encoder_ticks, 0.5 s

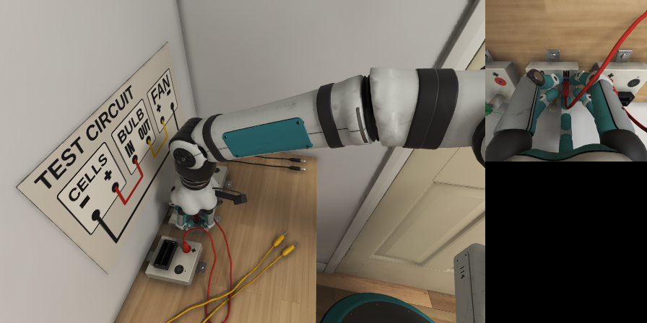R joints -7 40 78 0 53 -45, 728 83 911, 15 2 -99, 61 79 11, 29, tips 0 -23 147, 22 -7 147, 13 18 146, -13 18 146, -21 -7 146. Torso joints 602. Camera 464 326 1452, 33 -61 -72, -88 -47 -1
1969,2502,2933,2053,2655,1533,29,0,-23,147,22,-7,147,13,18,146,-13,18,146,-21,-7,146,602

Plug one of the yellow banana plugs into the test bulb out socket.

1977,2436,2952,2077,2673,1509,33,0,-25,147,23,-8,147,14,19,146,-14,20,146,-23,-8,146,602
